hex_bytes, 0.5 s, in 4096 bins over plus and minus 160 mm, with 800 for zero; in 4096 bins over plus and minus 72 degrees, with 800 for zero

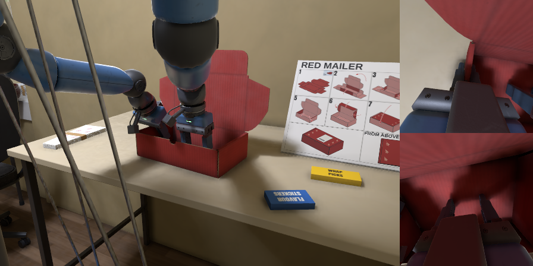R -8 308 785, 8 99 12, 83 0 -55, 60. L -120 294 896, 28 83 48, 83 4 -56, 14. Base. Camera 325, 0 30 95, 100 0 0

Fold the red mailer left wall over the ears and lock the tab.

8008008008008008005CA7A181789380380580BDD1800800800
